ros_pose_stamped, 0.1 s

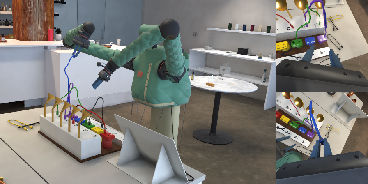R 691 -132 500, 52 4 -85, 64 -68 36, 12. L 616 0 301, 58 -27 -77, -42 -91 0, 50. Base. Camera 1753 1642 780, -66 -71 -25, -74 67 6
right_pose: {position: {x: 0.6906, y: -0.1319, z: 0.5003}, orientation: {x: 0.880, y: 0.389, z: 0.256, w: 0.090}}
right_gripper: {position: 0.0122}
left_pose: {position: {x: 0.6163, y: -0.0001, z: 0.3009}, orientation: {x: 0.918, y: -0.203, z: 0.334, w: 0.073}}
left_gripper: {position: 0.0496}
base: {forward: 0.0000, left: 0.0000, turn_left: 0.000}

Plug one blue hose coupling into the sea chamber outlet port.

right_pose: {position: {x: 0.6851, y: -0.1494, z: 0.5149}, orientation: {x: 0.881, y: 0.389, z: 0.256, w: 0.090}}
right_gripper: {position: 0.0000}
left_pose: {position: {x: 0.6102, y: -0.0158, z: 0.3145}, orientation: {x: 0.918, y: -0.203, z: 0.334, w: 0.072}}
